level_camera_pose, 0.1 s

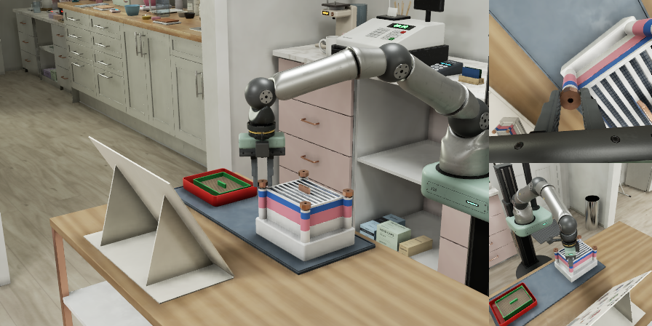R 31 618 1641, 1 100 0, 100 -1 1, 24. Base. Camera 771, -1 33 94, 100 2 0
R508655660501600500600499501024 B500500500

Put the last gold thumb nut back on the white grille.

R508655660501600500588499452000
